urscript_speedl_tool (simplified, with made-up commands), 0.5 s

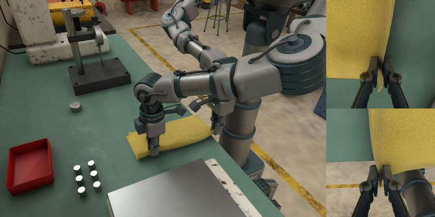R 173 531 599, 0 100 0, -41 0 91, 7. L -36 533 509, -1 100 1, 42 1 -91, 7. Base. Camera 560, -1 60 80, 100 1 0

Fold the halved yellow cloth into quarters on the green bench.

right: speedl(in_tool([0.001, -0.031, -0.022, -0.01, 0.01, -0.01]), a=5)
right: rq_move(125)
left: speedl(in_tool([-0.001, 0.033, -0.020, -0.01, -0.01, 0.00]), a=5)
left: rq_move(124)
set_base([0.000, 0.000, 0.000])
